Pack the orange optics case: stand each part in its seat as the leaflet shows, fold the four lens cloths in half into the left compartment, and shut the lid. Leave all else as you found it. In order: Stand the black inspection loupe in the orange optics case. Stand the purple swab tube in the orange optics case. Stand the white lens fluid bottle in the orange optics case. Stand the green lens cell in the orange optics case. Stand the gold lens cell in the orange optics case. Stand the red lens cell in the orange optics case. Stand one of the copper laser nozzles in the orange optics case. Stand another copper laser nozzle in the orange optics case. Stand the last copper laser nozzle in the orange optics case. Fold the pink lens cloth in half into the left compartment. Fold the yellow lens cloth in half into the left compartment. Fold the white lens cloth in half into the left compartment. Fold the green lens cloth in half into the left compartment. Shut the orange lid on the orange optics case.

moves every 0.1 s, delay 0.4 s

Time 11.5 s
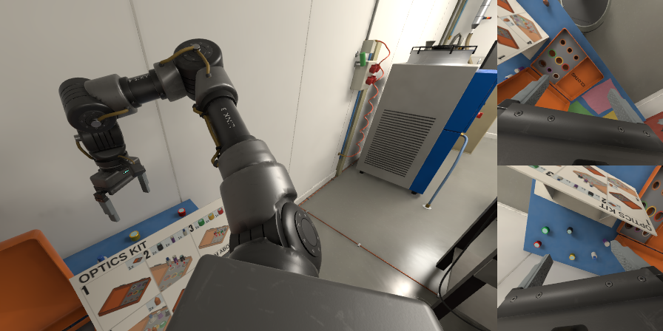C532 R413594345500600500479500402110e472509360 L397577230500600500479500402110e428479176 E423531

hold
hold
R500499500
hold
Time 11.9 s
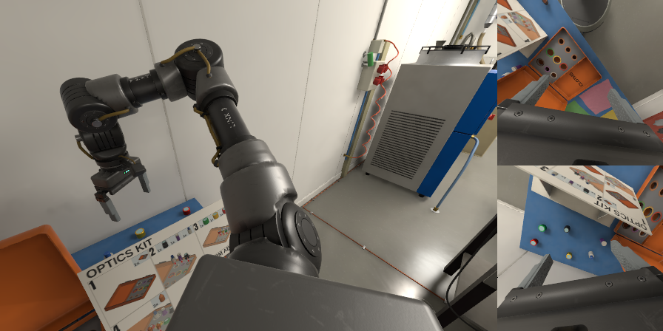C532 R413594345500600500479500402110e472509360 L396577230500600500479500402110e428479176 E423531

hold
hold
E506503
E527510
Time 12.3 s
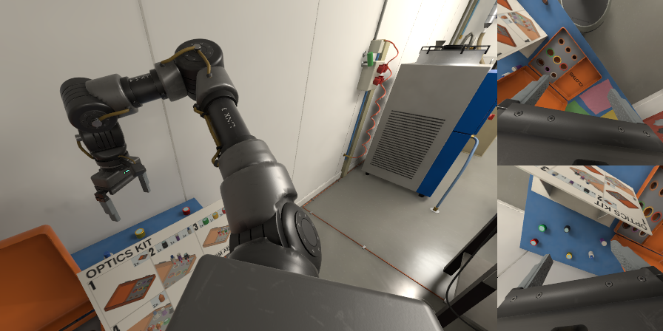C532 R413594345500600500479500402110e472509360 L396577230500600500479500402110e428479176 E423531

E559520
E593531
E618539
E629543
E626542
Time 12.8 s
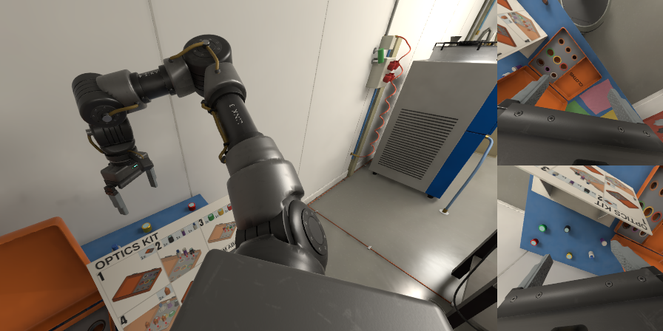C533 R421593350500600500473500404110e480508361 L397576236500600500473500404110e426479180 E426533

E608536
E577526
hold
hold
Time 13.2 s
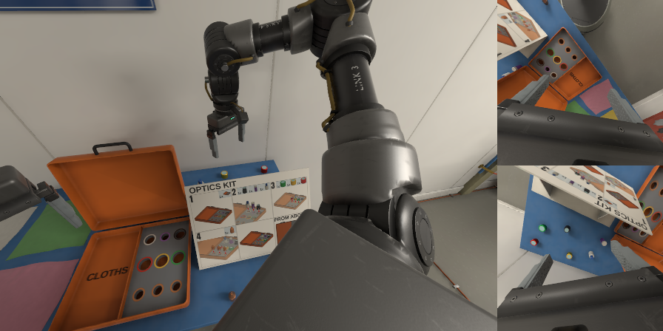C542 R492589373500600500430500429110e549504355 L416571285500600500430500429110e414474222 E455542

hold
hold
hold
hold
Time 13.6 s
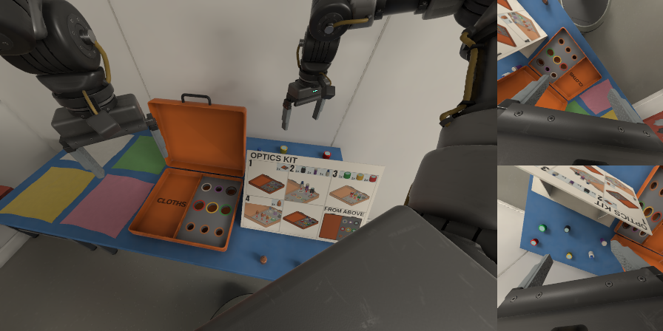C549 R540586369500600500411500455110e588501333 L440569309500600500411500455110e418472251 E474549

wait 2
R502499500
R504497502501500500500
R508495503502499500500
R512493504503499500500
R515491504503499500500e510494491
R518490505503499500500e511493488
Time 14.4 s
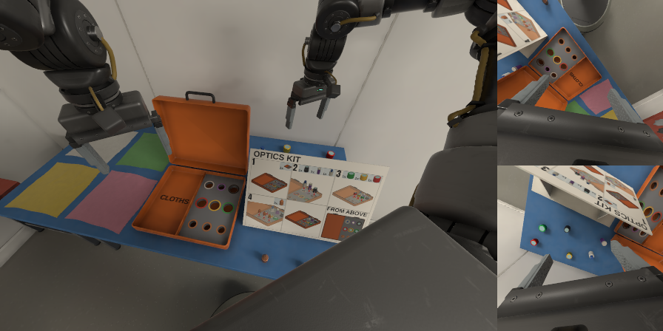C549 R542586368500600500410500456110e590501332 L441569310500600500410500456110e418471252 E474549

R522489506504498500500e514493486
R525488505505498499500e518495485
R529486505505498499500e520495483
R531487504505498500500e521497481
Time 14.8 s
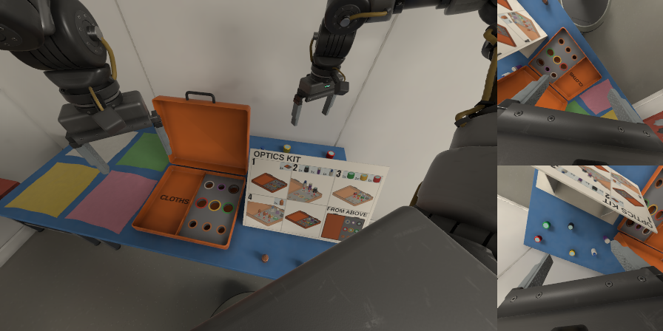C549 R546583370500600504411501455110e593500329 L441569310500600500410500456110e418471252 E474549

R533487504506497500500e523498479
R535487502506497500500e525500478
R536488500505496500500e525501477
R537491499505496500500e526504476
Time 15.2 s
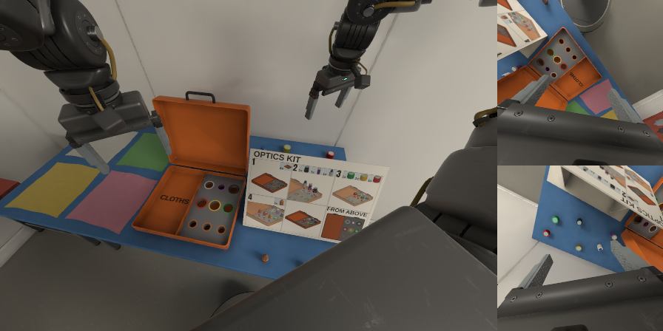C549 R557578372500599510412505453110e601497323 L441569310500600500410500456110e418471252 E474549

R536494498506495500500e526507477
R535496496505495500500e527511476
R534499495505494500500e526514477
R532503494505493501500e526517477
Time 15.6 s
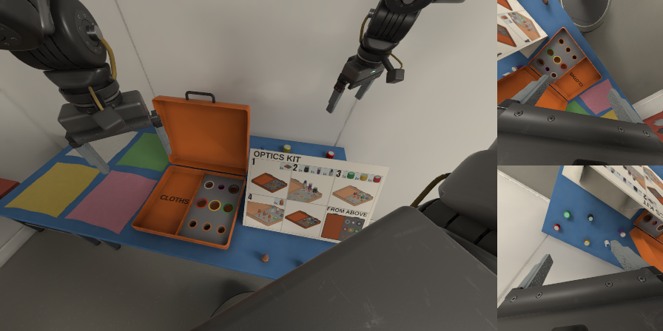C549 R572573373498598518414508449110e611497313 L441569310500600500410500456110e418471252 E474549

R528507494504492501500e524520480
R523510494504491501500e522523483
R519513495504489501500
R514515495504488501500
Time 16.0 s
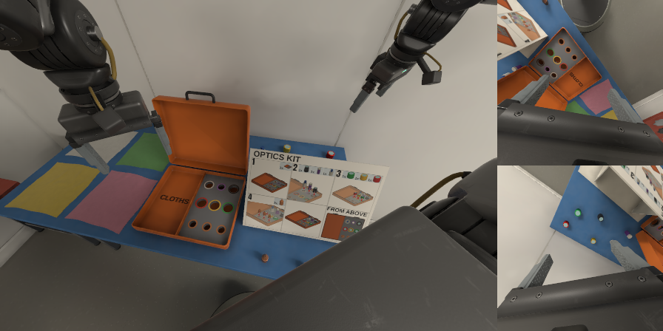C549 R585571372496597524418511444110e623502303 L441569310500600500410500456110e418471252 E474549

R509517496504487500500
R504518498504486500500e514530494
R499518500504485500500e512533498
R493518502505484500500e509533501
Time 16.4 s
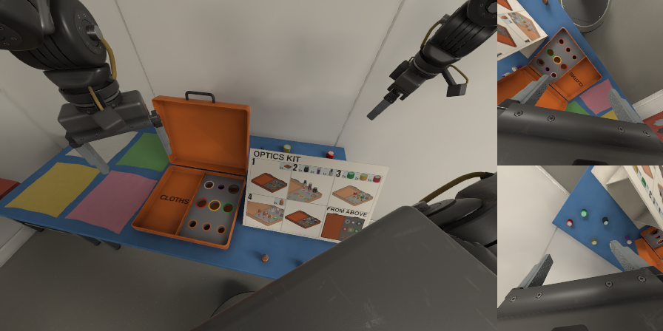C549 R597575370489595530427514433110e633512295 L441568310500600500410500456110e418471252 E474549

R488518504505483500500e506531504
R484516505506482499500e503528507
R481513507506481498500e500528512
R477510508507480498500e497526515
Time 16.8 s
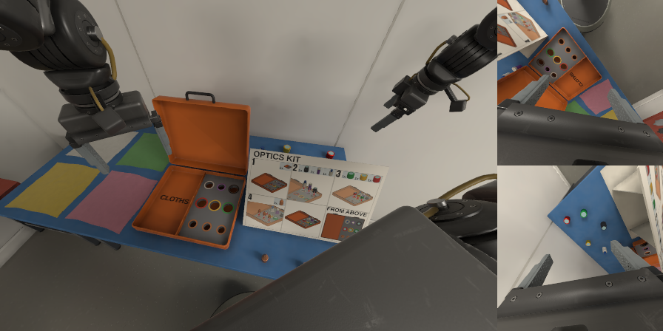C549 R599583369482593533442517420110e639525292 L441569310500600500410500456110e418471252 E474549

R475509509507480497500e495520516
R474505510508480496500e494516517
R473502510508480496500e493513518
R472499510508481495500e491511519
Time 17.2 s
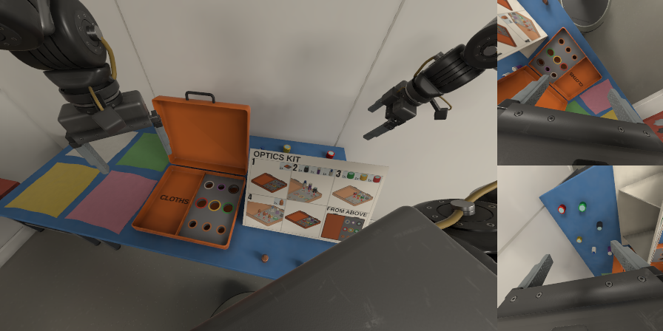C549 R593589371474590535466525410110e641537295 L441568310500600500410500456110e418471252 E474549

R473497510509482494500
R475495510509482494500
R477493509509483494500e489504516
R478491509509484494500e490497515 Le499499502
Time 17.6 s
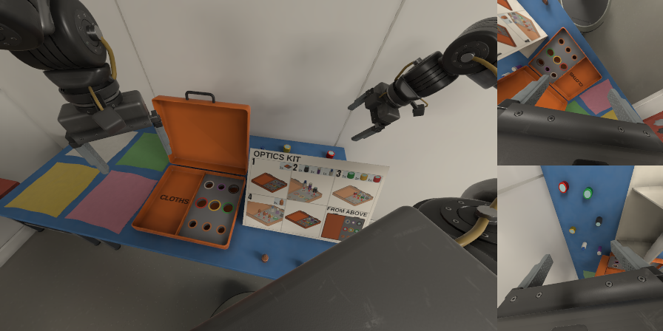C549 R582592375467587536495537407110e638545302 L441568310500600500410500456110e418471251 E474549

R479490508509484493500e490494514 Le499501501
R480488508509485493500e490494513
R483488507508487493500e490494512
R486489506507488494500e491493510
